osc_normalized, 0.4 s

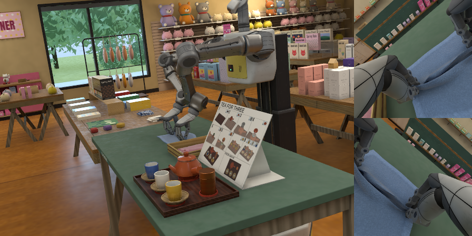R 465 -236 19, 2 0 -100, 100 9 2, 2, tips 16 32 134, 25 49 134, 7 53 136, -11 51 132. L 462 -54 20, 1 0 -100, -100 9 -2, 0, tips 18 -44 133, 26 -58 137, 5 -59 136, -11 -51 131. Base. Camera 1191 1855 593, -34 -92 -21, -92 37 -11

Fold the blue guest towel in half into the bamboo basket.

[-0.011, 0.001, 0.037, 0.000, 0.000, 0.000, 0.08, -0.054, -0.382, 0.120, 0.056, 0.344, 0.080, 0.015, 0.302, 0.044, -0.001, 0.232, 0.008, 0.005, -0.002, 0.022, 0.011, 0.004, 0.002, 0.10, -0.057, 0.411, 0.128, 0.047, -0.332, 0.076, 0.006, -0.252, 0.042, 0.000, -0.209, 0.005, 0.000, 0.000, 0.000]
